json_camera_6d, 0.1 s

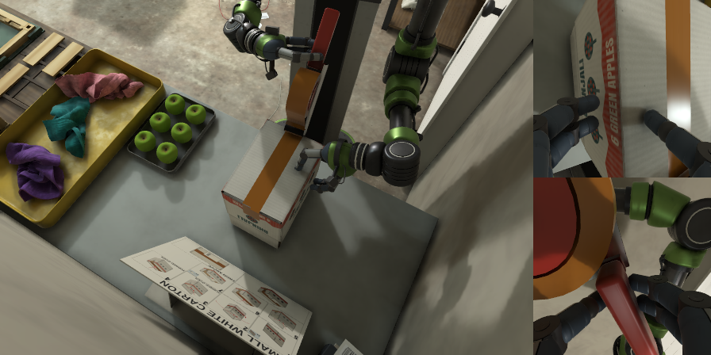R 121 -288 866, 94 24 -24, 33 -53 78, 17, tips 0 -17 145, 12 14 146, -12 20 146. L 104 -6 926, -56 32 76, -69 -69 -22, 43, tips 0 30 146, 12 -30 147, -12 -30 147. Base. Camera 1062, -1 -44 -90
{"right": {"position": [0.121, -0.288, 0.866], "rotation": [-0.060, 0.811, 0.582, 0.333, -0.534, 0.777], "gripper": 0.017, "thumb": [0.000, -0.017, 0.145], "index": [0.012, 0.014, 0.146], "middle": [-0.012, 0.020, 0.146]}, "left": {"position": [0.104, -0.006, 0.926], "rotation": [-0.453, 0.651, -0.609, -0.692, -0.688, -0.220], "gripper": 0.043, "thumb": [0.000, 0.030, 0.146], "index": [0.012, -0.030, 0.147], "middle": [-0.012, -0.030, 0.147]}, "base": [0.000, 0.000, 0.000]}

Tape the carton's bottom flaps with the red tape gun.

{"right": {"position": [0.121, -0.288, 0.865], "rotation": [-0.125, 0.884, 0.450, 0.292, -0.401, 0.868], "gripper": 0.001, "thumb": [0.000, 0.014, 0.129], "index": [0.012, -0.004, 0.139], "middle": [-0.012, -0.011, 0.130]}, "left": {"position": [0.105, -0.003, 0.934], "rotation": [-0.459, 0.652, -0.603, -0.705, -0.681, -0.199], "gripper": 0.028, "thumb": [0.000, 0.019, 0.144], "index": [0.012, -0.029, 0.146], "middle": [-0.012, -0.029, 0.146]}, "base": [0.000, 0.000, 0.000]}
